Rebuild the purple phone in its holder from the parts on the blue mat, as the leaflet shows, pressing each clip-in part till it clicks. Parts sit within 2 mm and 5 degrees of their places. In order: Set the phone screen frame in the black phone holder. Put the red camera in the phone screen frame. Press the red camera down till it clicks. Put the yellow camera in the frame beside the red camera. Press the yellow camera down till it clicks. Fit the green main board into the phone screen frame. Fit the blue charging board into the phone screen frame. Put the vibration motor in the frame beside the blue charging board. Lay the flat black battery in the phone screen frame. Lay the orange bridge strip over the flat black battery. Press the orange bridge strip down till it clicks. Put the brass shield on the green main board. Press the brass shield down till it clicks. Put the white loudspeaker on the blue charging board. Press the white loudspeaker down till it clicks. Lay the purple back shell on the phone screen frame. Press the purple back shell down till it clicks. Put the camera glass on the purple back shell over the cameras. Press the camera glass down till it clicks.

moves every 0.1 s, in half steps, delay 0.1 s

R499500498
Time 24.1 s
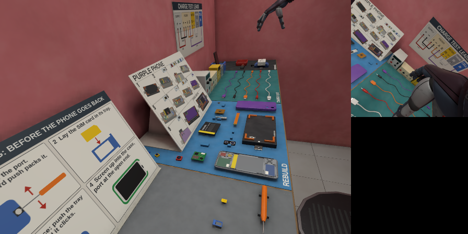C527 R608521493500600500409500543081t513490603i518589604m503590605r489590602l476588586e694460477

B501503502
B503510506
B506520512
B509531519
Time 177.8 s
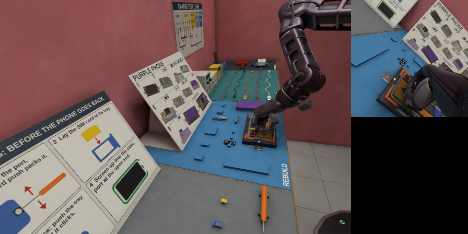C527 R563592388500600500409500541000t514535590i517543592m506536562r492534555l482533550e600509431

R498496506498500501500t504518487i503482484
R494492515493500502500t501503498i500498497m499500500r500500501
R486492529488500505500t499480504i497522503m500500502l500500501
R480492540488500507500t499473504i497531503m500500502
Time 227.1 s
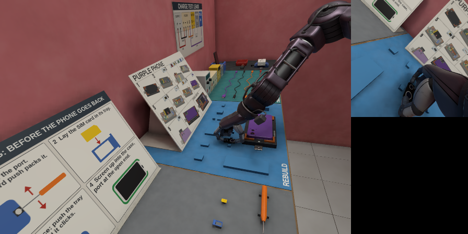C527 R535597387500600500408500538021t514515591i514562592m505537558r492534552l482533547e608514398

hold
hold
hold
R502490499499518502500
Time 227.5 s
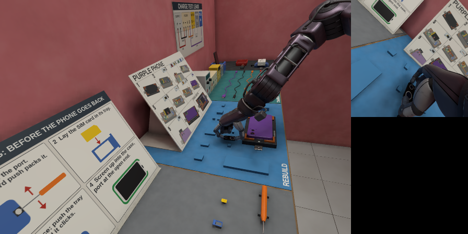C527 R535595387500600500407500538021t514515591i514562592m505537557r492535551l482533546e608512398

R508482500498538501500
R516478502498558501500
R526480505498568501500
R532482505497574503500
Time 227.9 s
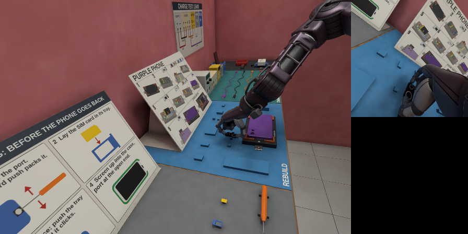C527 R537592387499600498427500568021t514515591i514562592m505537557r492535551l482533546e608512398

R534488505497570503500
R526492503499552502500i501496499r500500499l500501499
R516496500500530500500t500502499i501495499m500500499
R510498501500520500500i500496499
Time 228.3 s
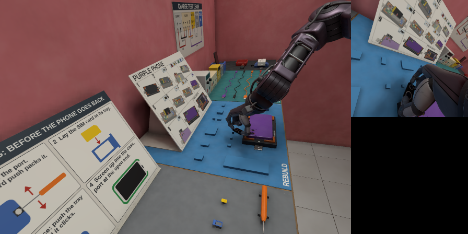C527 R543590388496600498456500590021t514515591i514562592m505537557r492535551l482534546e607514398

R510498501500516500500t500501499
R510498501500516500500
R508498500500516500500
R508498500500518500500m500500501
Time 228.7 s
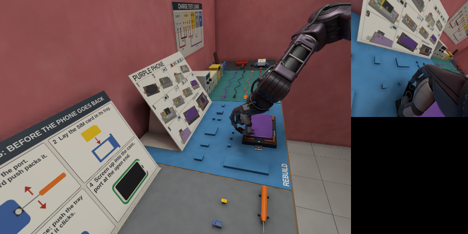C527 R544590389496600498467500595021t514515591i514561592m505537556r492535551l482534546e607515398

R510498501500516500500
R510498501499516502500e500500500
R512498503499520502500
R510500501500520500500
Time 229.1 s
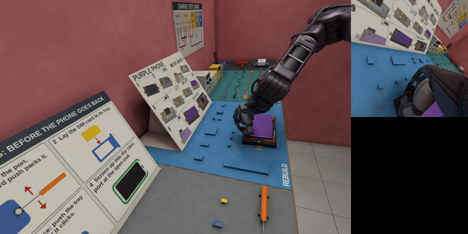C527 R546590389494600498479501598021t514515591i514561592m505537557r492535551l482534546e607516398

R509500498500520500500
R509500496502522499500
R509500496504522499500
R509498496504522499500
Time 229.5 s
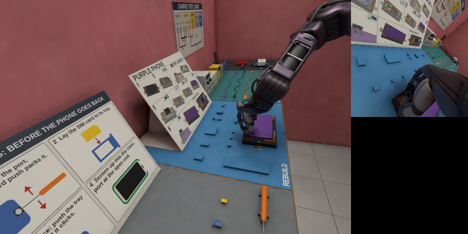C527 R548590390493600497491502600021t514515591i514561592m505537557r492535551l482534546e606513397

R511498499504526499500
R520502502502542499500
R530504504500560500500
R531502509502568501500
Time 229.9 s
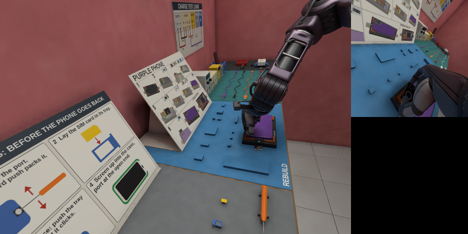C527 R551591390493600499516502599021t514515591i514561592m505537557r492535551l482534546e597506394

R523500508503560503500
R512502503502534501500t500502499e478492490
Rm500500499e494502498
Re478468473
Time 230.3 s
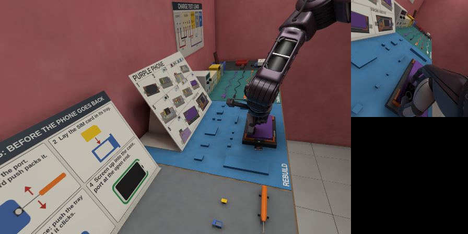C527 R554591391492600503543501590021t514515591i514561592m505537557r492535551l482534546e593504391

Rt500501500e478468473
Re477464473
Re467458476
Re467460476
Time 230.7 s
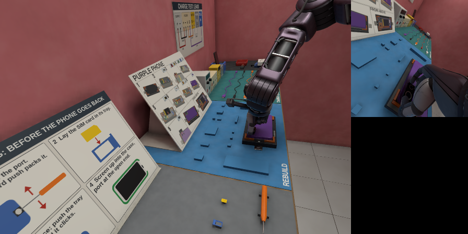C527 R554591391492600503542501591021t514515591i514561592m505537557r492535551l482534546e593504391

R502500499
R505504497501500502500
R505508497
R503508497
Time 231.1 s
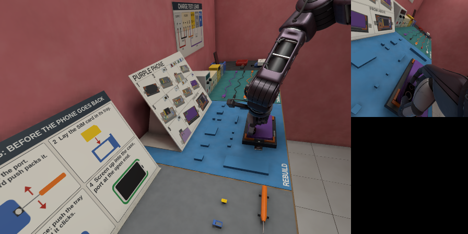C527 R555592391491600503542501591021t514515591i514561592m505537557r492535551l482534546e593504391

R501506498
R501502498
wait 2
Ri500498500
Rt500501500i500500501
Rt500498500i500502500
Rt499495500i499505500
hold
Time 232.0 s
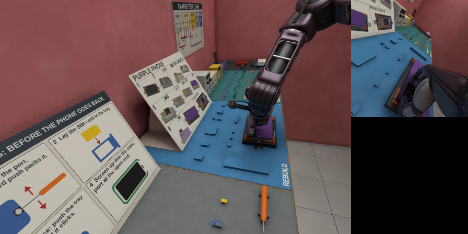C527 R555593391491600503542501591023t515514591i514562592m505537557r492535551l482534546e593504391

Rt500498500m500500501r500500501l500500501
Rt500501500m500500503r500500502l500499502
Rm500500504l500499503
Rm500500504r500500502l500499503
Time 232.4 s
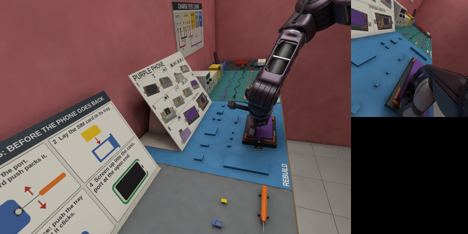C527 R555593391491600503542501591027t514511591i513566592m505536559r492534552l482533547e593504391

Rt499501500m500500503r500500502
R501496498
R501494498499500502500t499500499r500500502
R501494498l501500501
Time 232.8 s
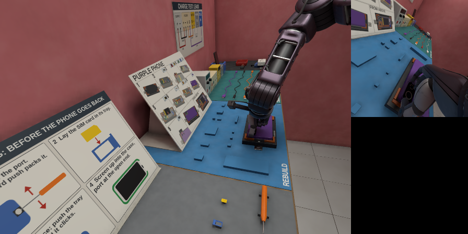C527 R555592391491600503542501591027t513512591i513566592m505536562r492534554l482533549e593504391

hold
Rr500499501
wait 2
R501496498501484498500
R501494498499468496500
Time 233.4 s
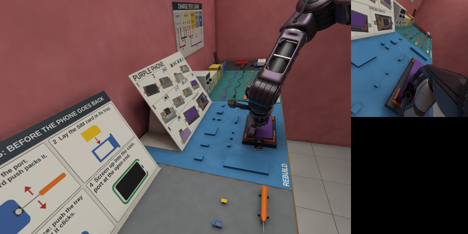C527 R554592391490599503542502591027t513512590i513566592m505536562r492534556l482533550e593504392

R501494498499460496500
R501494498499460496500
R499496498499460496500
R499496498499460496500
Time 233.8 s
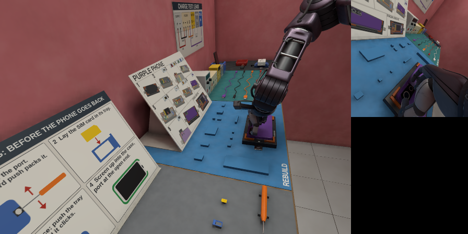C527 R554591391494600500516501599027t513512590i513566592m505536562r492533556l482533550e600506395

R501496496501460496500
R501494496501462496500
R501496498502462494500
R499496498502460494500
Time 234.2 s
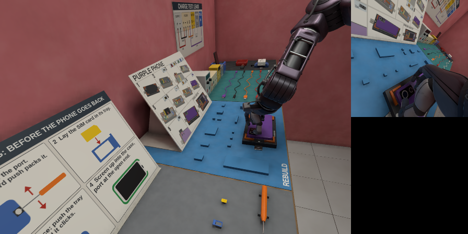C527 R554590390497600499492501600027t513512590i513566592m505536562r492533556l482533550e604507397

R499496496503460497500
R501496496503462497500
R501496498501476498500
hold
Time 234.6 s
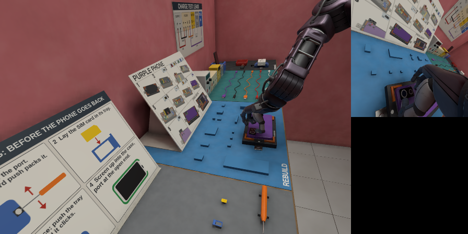C527 R554590390500600500465500594027t513512590i513566592m505536562r492533556l482533550e611509399

hold
R501500498
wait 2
R502500499t501504500i501495500
hold
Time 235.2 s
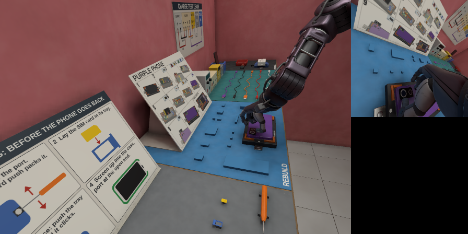C527 R554590390500600500461500592027t513512590i513566592m505536562r492533556l482533550e612509400

R504500501i501495500
R504500501502500501500t500503500i500495500
R504500501i500495500
R504500499i500495500
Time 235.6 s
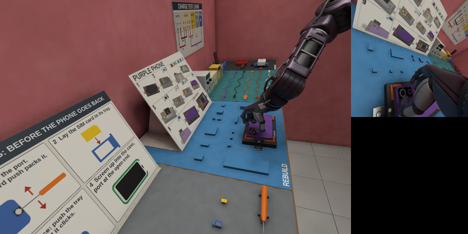C527 R555590391500600500461500592019t514517590i514559592m505536562r492533556l482533550e613509400

Rt501502500i501495500e499496502
R502502499t501504500i501495500
R502502501t501504500i501495500
R502502501t500504500i500495500
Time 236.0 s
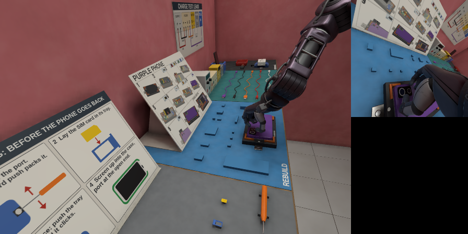C527 R556590391500600500461500592014t514519590i515554592m505536562r492533556l482533550e613509400

Rt500504500i500495500
R502502499t500504500i500495500
R502502499t500504500i501495500
Rt500504500i501495500
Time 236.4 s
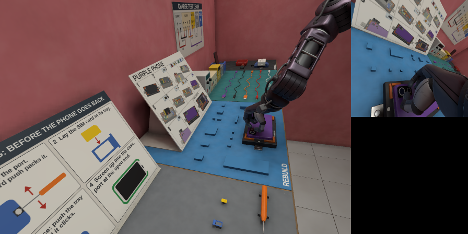C527 R556591391500600500461500592005t514524591i515547592m505536562r492533556l482533550e613509400

Rt500504500i501495499
R501502498t500504500
R501504498t500504500
R501508498t500505500
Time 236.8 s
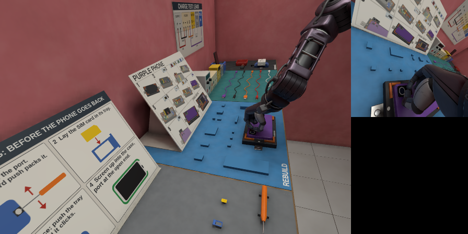C527 R556591391500600500461500592000t514528591i516543592m505536562r492533556l482533550e613509400

R501512498t500505500
R501516498t500505500
R502520501
R502526501t501504500
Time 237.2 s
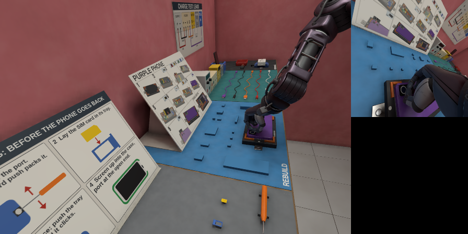C527 R556592391500600501461499592000t514533590i516543591m505536562r492533556l482533550e611509399

R501528502t501504498i500496498r500500499
R501530502t502512493i502488493m500500498r500500498l500500498
Rt504519487i504482487m500500497r500500497
R502524501t505521486i505481486
